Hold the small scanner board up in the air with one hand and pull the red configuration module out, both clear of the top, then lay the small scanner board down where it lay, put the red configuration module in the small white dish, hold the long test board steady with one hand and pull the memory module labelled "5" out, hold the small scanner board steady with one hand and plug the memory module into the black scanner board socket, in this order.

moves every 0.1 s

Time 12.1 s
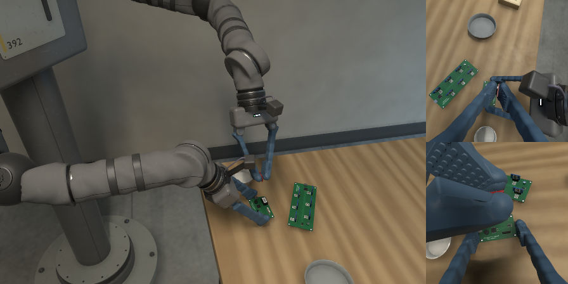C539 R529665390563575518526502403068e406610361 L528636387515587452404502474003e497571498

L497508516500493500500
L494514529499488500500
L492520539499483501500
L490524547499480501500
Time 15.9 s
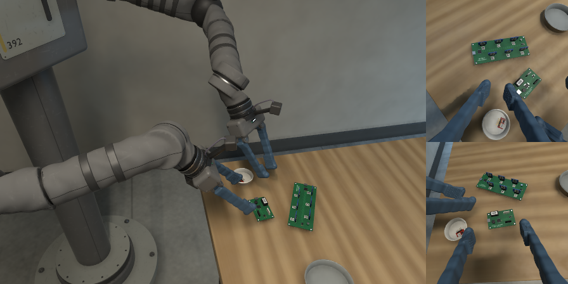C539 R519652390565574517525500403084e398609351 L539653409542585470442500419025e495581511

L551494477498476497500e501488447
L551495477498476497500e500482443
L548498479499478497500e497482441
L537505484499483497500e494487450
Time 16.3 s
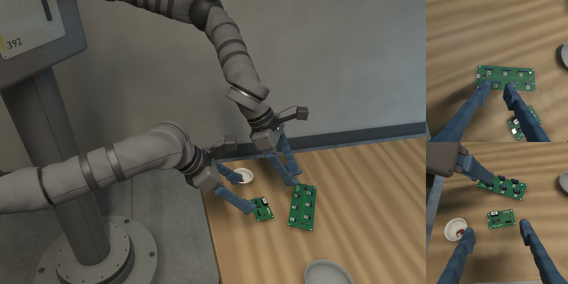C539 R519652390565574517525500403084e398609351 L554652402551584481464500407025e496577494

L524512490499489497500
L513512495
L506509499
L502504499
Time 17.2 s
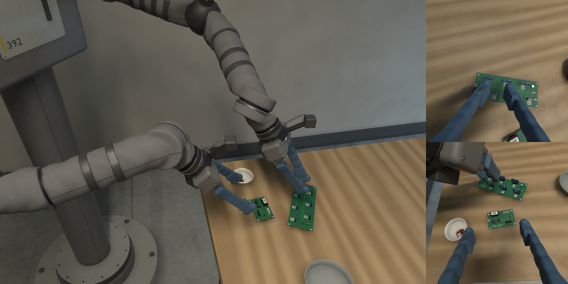C539 R519652390565574517526500403084e398609351 L559655400554583483471500404025e494577485

L501520501
L500518500
L499512500500500500500
hold
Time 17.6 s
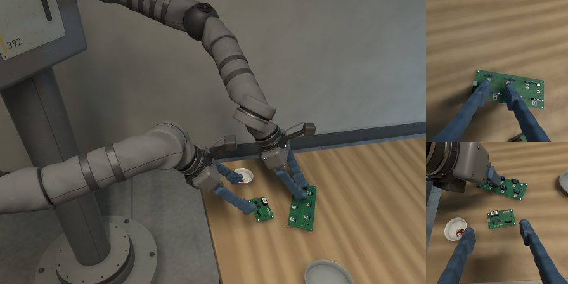C539 R519652390565574517525500403084e398609351 L559662401553583485471500404025e492580483

hold
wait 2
L500500500500500500475
hold
hold
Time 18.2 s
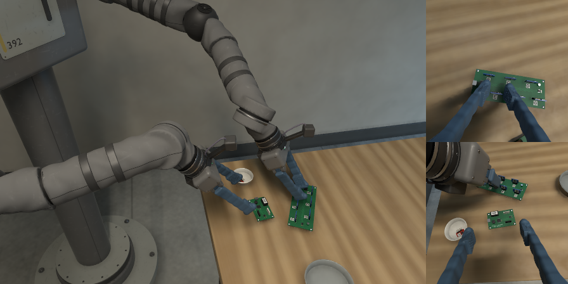C539 R519652390565574517526500403084e398609351 L559662401553583484471500404025e492581483

hold
hold
hold
L499500501500499500500
L497500502500496500500e501496498
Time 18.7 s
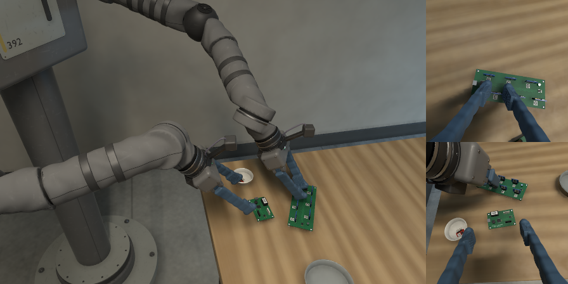C539 R519652390565574517526500403084e398609351 L559662401553583484471500404021e492581483

L494500503500492500500e501492495
L492500504500490500500e501488492
L490500505500488500500e501486489
L490500505500487500500e500487489
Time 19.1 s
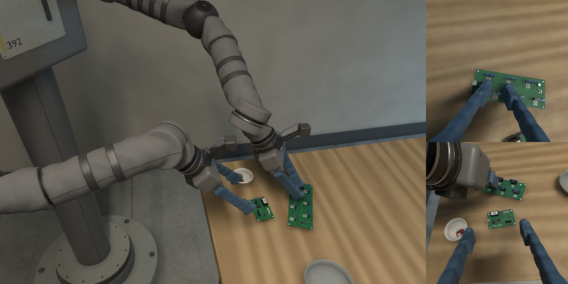C539 R519652390565574517525500403084e398609351 L557662402555583489480500402021e492578481

L490500505500488500500e499490488
L491500505501489500500e498492489
L493500504501491500500e498494491
Le499496494
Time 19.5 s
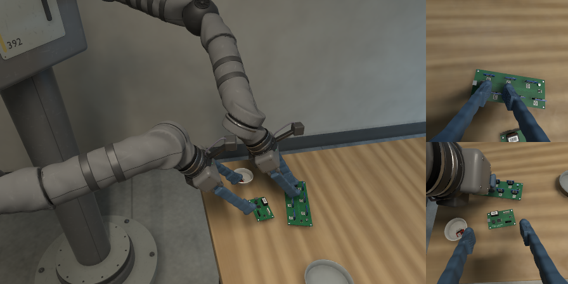C539 R519652390565574517525500403084e398609351 L554662404556583496493500400021e492575478

L498500501500497500510
L499500501500499500505
L500500500
hold
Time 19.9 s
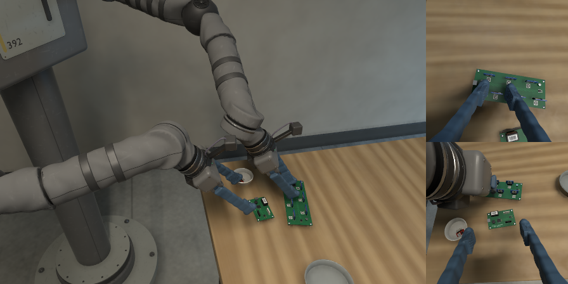C539 R519652390565574517526500403084e398609351 L553662404556583498495500400031e492574478

hold
hold
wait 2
L500495500500500500540
L500485500500500500540
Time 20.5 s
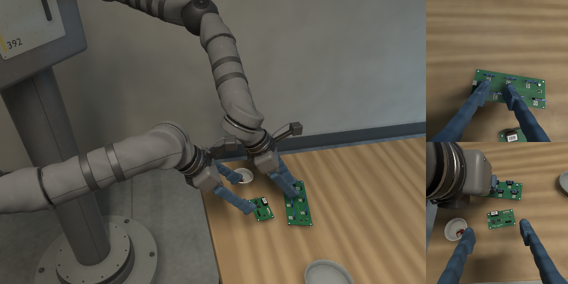C539 R519652390565574517525500403084e398609351 L553662404556583498495500400026e492574477

L500475500500503500540
L501470500500507500540
L501474500500513501540
L502483500500519501530
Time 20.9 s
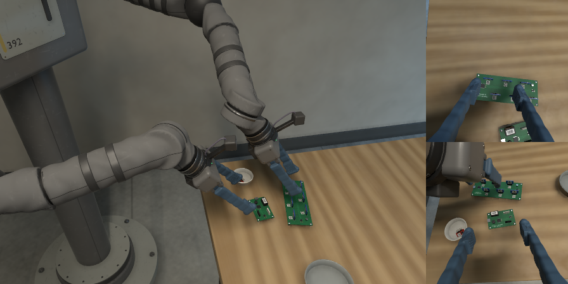C539 R519652390565574517526500403084e398609351 L554654404556583494489500401067e494569482

L502493499501523501500
L502499499501526501500
L502501499500526501500
L502501499500527501500
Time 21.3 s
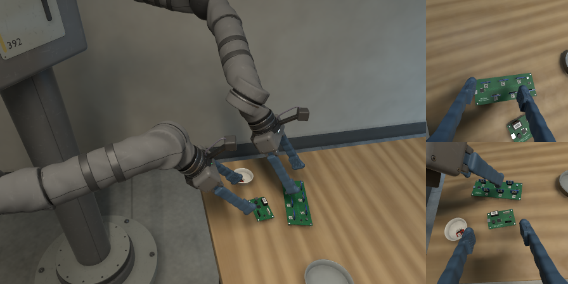C539 R519652390565574517526500403084e398609351 L554652403551584481464501407077e497568490

L502501499500527501500
L502501499500527500500
L501502500500526500500
L501501500500526500500
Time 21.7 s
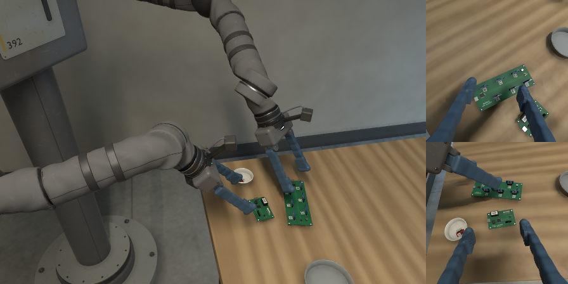C539 R519652390565574517526500403084e398609351 L555653403543584468438502421077e498568497

L501501500500526501500
L501501499500527501500
R503499501500501499460 L502501500500527501500
R509497502500504498460 L501501499499527501500
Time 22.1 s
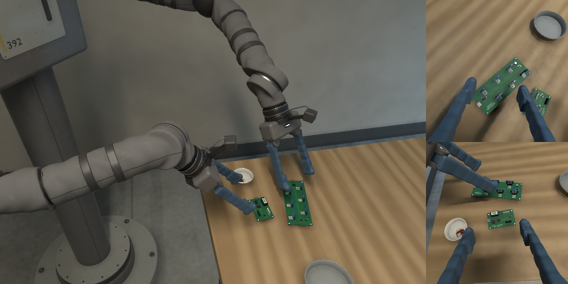C539 R519652390565574517525500403084e398609351 L555653403533585458421501439077e498570501

R518493504500509496460e512497509 L501501500499527501500
R529488507500514494500e521489510 L501501500500527501500
R537484510500517492460e533468504 L501501500500526500500
R540483512501519491481e545442498 L500501499500526500500
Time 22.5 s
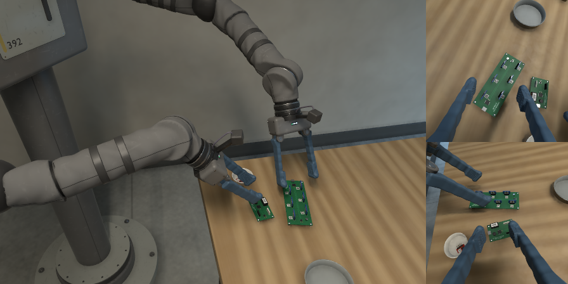C539 R527649392570571509513500401044e404606354 L555653403517585450405500468077e497573500

R536487509501518492500e548428498 L500503500500524500500
R527497504501514494500e541434502 L500506500500519500500
R517505499500509496500e529453506 L500508500500513500500
R508506498500505498500e516474505
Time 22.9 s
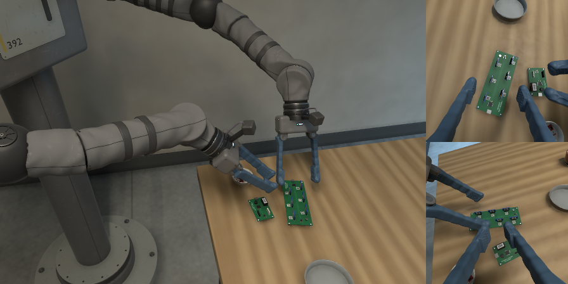C539 R537647394576565497497500400026e417586354 L555655403505585448401500489077e496576495

hold
R501501500 L500501500500501500500
L500500500
hold
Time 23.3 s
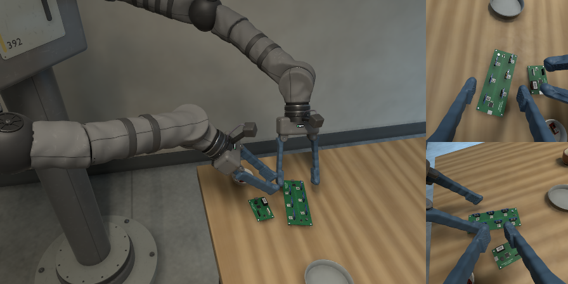C539 R538648394577564496495500400026e419583355 L555656403504585447400500492077e495577493

hold
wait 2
L500500499497504500500
L500501497494507499500
L500508496492510500500
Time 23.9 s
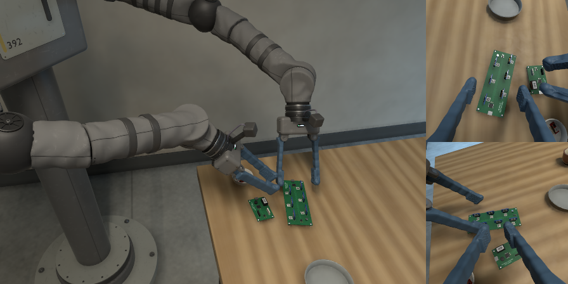C539 R538648394577564496495500400026e419583355 L555656403502584445400500495077e495578493

L499517495491511500500
L499524496493508500500
L499528498
L500521500
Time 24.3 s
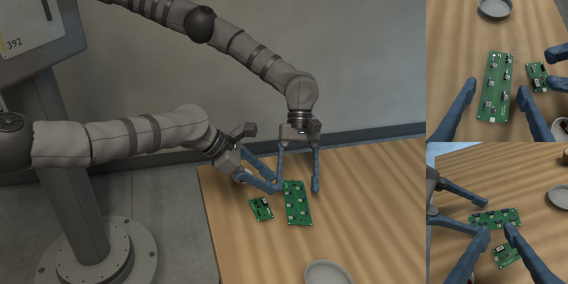C539 R538648394577564496495500400026e419583355 L555662401497579439400500505077e492584486

hold
hold
hold
hold
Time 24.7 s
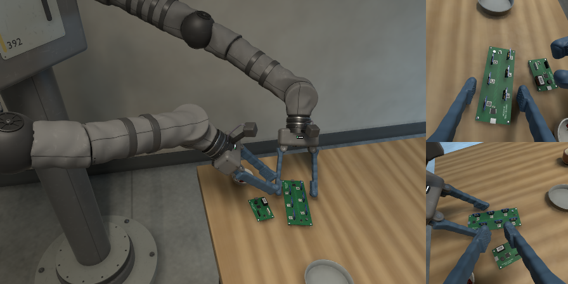C539 R538648394577564496495500400026e419583355 L555665402497579438400500505077e490586483

L500501499500500500460
L500500500500500500460
L500500500500500500460
L500500500
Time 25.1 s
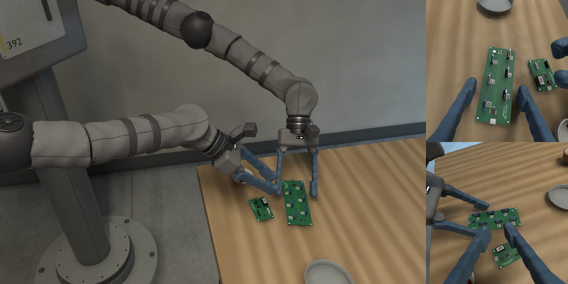C539 R538648394577564496495500400026e419583355 L555665402497579439400500505069e490586483

hold
L500500500500500500460
L500500500500500500490
L500500500500500500490
R504502500 L500502500500500500490
R511505499 L500506500
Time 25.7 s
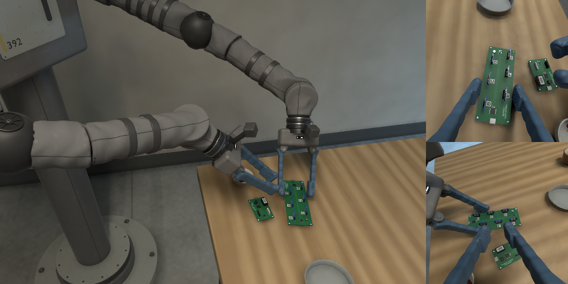C539 R538648394577564496495500400026e419583355 L555665401497579438400500505059e490586482

R523510499 L500508500
R535515499501500500500
R539519498
R534520498
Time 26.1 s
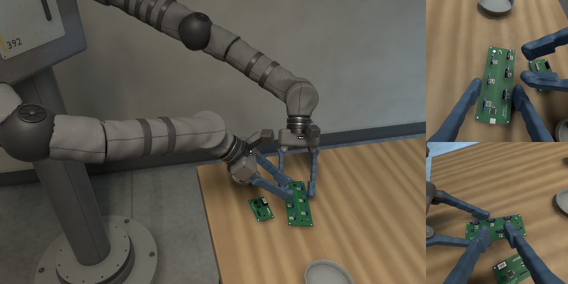C539 R547652394576564496495500400026e424585364 L555665401497579438400500505058e489586480

R523517498
hold
R506505499
hold
